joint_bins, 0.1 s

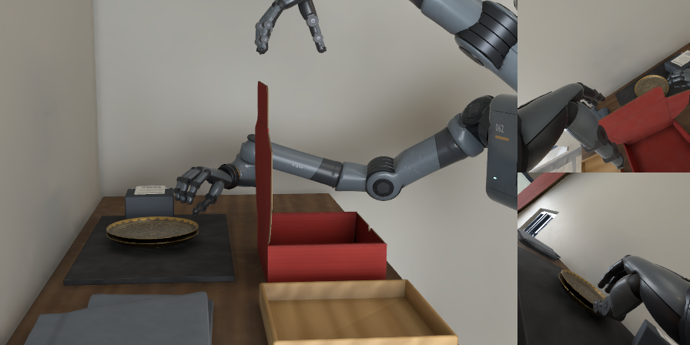R joints 42 33 10 58 94 -56 -67, 780 -312 83, 57 48 -67, 51 43 75, 24, tips 17 26 123, 25 66 124, 6 67 124, -14 68 121. L joints 121 38 -66 49 -97 96 -142, 606 -7 454, 0 0 -100, -100 0 0, 96, tips 17 13 122, 29 -106 123, 6 -107 125, -18 -107 121. Torso joints 526. Base. Camera 915 1430 454, -16 -97 -17, -99 17 0

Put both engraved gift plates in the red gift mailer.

129 126 128 124 128 129 124 53 127 120 130 128 134 129 128 130 129 128 128 128 128 128 128 128 128 128 128 255 128 128 128 128 128 128 128 128 128 128 128 128 128 128 128 128
